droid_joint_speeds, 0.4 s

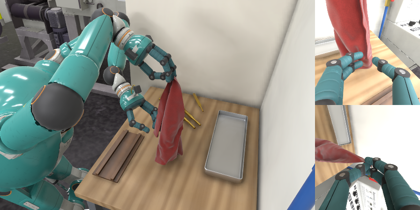R joints 154 62 -79 106 -107 110 -91, 539 -165 1251, 77 -36 -53, 48 -22 85, 0, tips 0 -2 144, 12 2 147, -12 -6 143. L joints 143 49 -97 123 -139 43 2, 484 -139 1038, 56 -68 -48, -77 -64 0, 19, tips 0 19 144, 12 -18 146, -12 -18 146. Torso joints 384. Base. Camera 472 -739 1583, 5 80 -60, 100 -5 1

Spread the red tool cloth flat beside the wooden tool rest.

[0.00, 0.00, 0.00, 0.00, 0.00, 0.00, 0.00, 1.00, 0.000, 0.000, 0.000, 0.000, 0.000, 0.000, 0.000, 0.000, 0.000, -0.02, -0.11, 0.00, -0.18, 0.03, -0.05, -0.06, 0.82, 0.000, 0.007, 0.003, 0.000, -0.006, 0.002, 0.000, -0.006, 0.002, 0.000, 0.000, 0.000, 0.000]
